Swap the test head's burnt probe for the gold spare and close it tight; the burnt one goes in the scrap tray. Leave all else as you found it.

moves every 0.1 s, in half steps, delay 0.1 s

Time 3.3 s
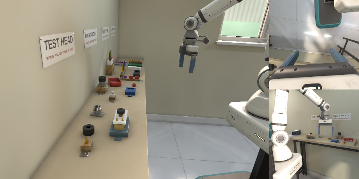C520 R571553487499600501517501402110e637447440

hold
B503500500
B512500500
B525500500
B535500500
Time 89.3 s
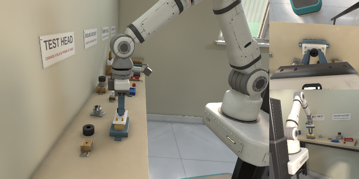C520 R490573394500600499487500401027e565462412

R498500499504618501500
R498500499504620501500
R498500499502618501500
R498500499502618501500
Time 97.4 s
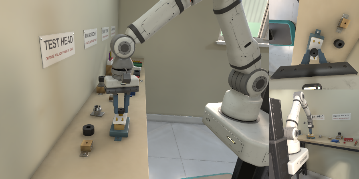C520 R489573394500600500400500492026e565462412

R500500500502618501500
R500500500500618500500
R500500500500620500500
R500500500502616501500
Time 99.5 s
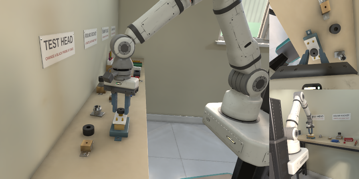C520 R489573394500600500401500512034e565462412

R502498501498382499500
R502500501501380498500
R500500500500380500500
R500500500498382499500
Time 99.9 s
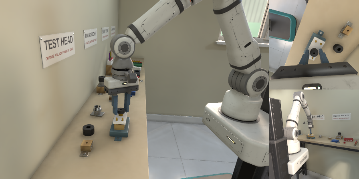C520 R489573394500600500424500434034e565462412

R500498500498382499500
R500500500500382500500
R500500500500382500500
R500500500500382500500
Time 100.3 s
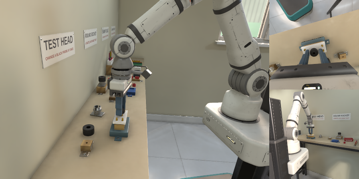C520 R489573394500600500497500400034e565462412

R500498500500382500500
R500500500500382500500
R500500500499382497500
R500500500499382497500
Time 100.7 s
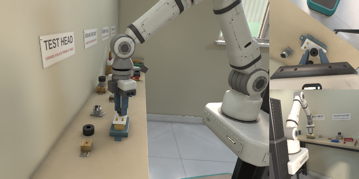C520 R489573394500600500572500431034e564462412

R500500500500382500500
R502500501499382502500
R502498501498382499500
R500498500498380499500
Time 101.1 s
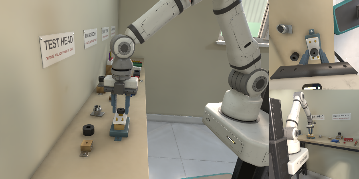C520 R489573394500600500600500507034e565462412

R500500500500380500500
R500500500500382500500
R500500500500382500500
R500500500498382499500
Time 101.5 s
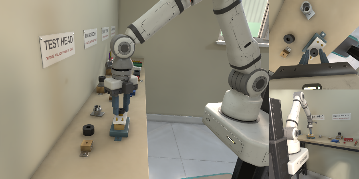C520 R489573394500600500562500579034e565462412

R500500500498384499500
R500498500500420500500
R500500500500464500500
hold
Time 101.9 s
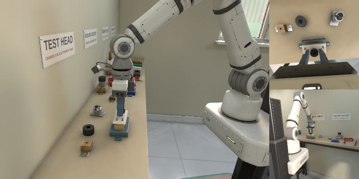C520 R489573394500600500500500600034e565462412

R500500500500500500482
hold
hold
hold
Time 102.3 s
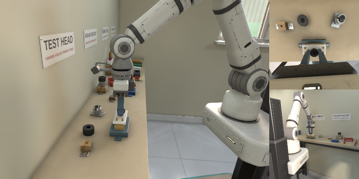C520 R489573394500600500499500600027e564462412

R500498500500502500500
R500498500500538500500
R500500500500582500500
R501500498500610500500
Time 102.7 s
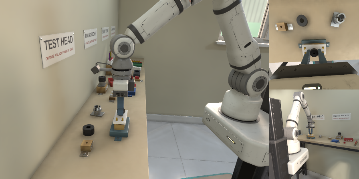C520 R489573394500600500516500599026e564462412

R501500498500618500500
R501500498502618501500
R501500498502618501500
R501500498502618501500
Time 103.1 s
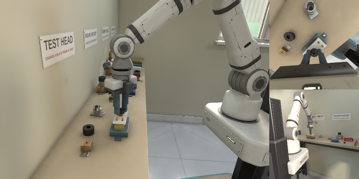C520 R489573394500600500583500556026e564462412

R501500498502620501500
R501500498502618501500
R499500497502618501500
R499500497502618501500
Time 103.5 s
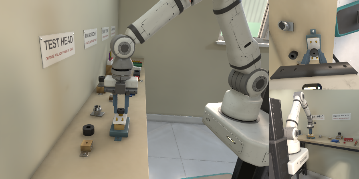C520 R489573394500600500597500476026e565462412

R499500497502618501500
R499500497500618500500
R499500497502620501500
R498500499502620501500
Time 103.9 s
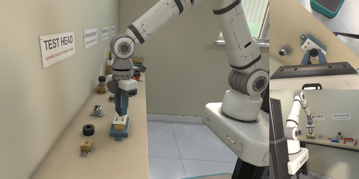C520 R490573394500600500547500412026e564462412

R498500499502618501500
R498500499502618501500
R498500499502618501500
R498500499502618501500
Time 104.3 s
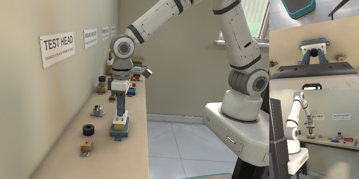C520 R490573394500600499466500406026e564462412

R498500499504618501500
R498500499504618501500
R498500499502618501500
R500500500502618501500
